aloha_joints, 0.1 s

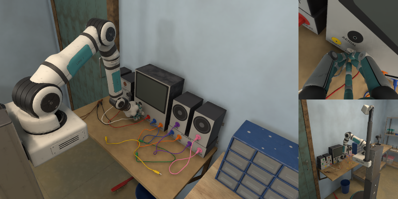R joints -13 58 114 16 -38 105, 640 96 58, 71 0 -71, -22 -95 -21, 16, tips 0 -16 147, 15 -5 146, 10 13 147, -8 14 147, -15 -7 147. Torso joints 894. Base. Camera -96 -623 853, 63 55 -55, 69 -72 7
[-0.235, 1.018, 1.992, 0.279, -0.658, 1.829, 0.10, 0.000, -0.016, 0.147, 0.015, -0.005, 0.146, 0.010, 0.013, 0.147, -0.008, 0.014, 0.147, -0.015, -0.007, 0.147, 0.894, 0.000, 0.000, 0.000]

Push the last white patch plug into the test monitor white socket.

[-0.235, 1.018, 1.992, 0.279, -0.658, 1.829, 0.08, 0.000, -0.016, 0.147, 0.015, -0.004, 0.147, 0.009, 0.012, 0.147, -0.010, 0.001, 0.142, -0.008, 0.005, 0.141, 0.894, 0.000, 0.000, 0.000]
